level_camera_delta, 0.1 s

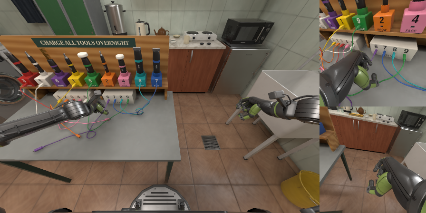R 373 390 337, -43 89 16, 26 -4 96, 16, tips 17 25 107, 17 69 108, 7 43 74, -10 40 66, -21 39 59. L -326 481 437, 34 89 32, 63 3 -77, 16, tips 17 -25 106, 17 -69 108, 6 -43 74, -10 -40 66, -21 -39 60. Base. Head 0 46. Camera 557, 0 72 70, 100 0 0

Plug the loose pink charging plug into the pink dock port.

R500500500500500500500t499500500i500500500m500500500r500500500l500500500 L483501493500519499501t500500500i500500500m500500500r500500500l500500500 B500500500 E499500
